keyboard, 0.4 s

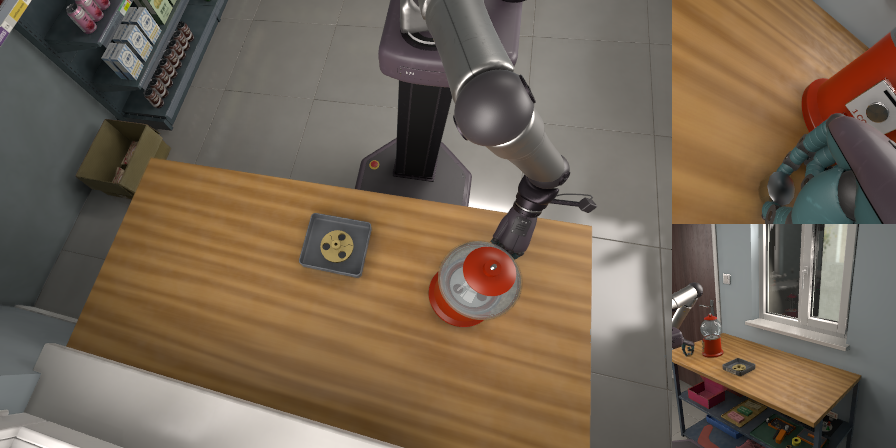R 316 924 255, 0 100 0, -42 0 -91, 12, tips 15 28 124, 15 66 125, 7 44 66, -9 41 59, -21 40 53. Base. Camera 939, -13 93 35, 99 14 0

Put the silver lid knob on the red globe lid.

> r25 x12 middle 0 0 -2 ring -1 1 -1 little -1 1 -2
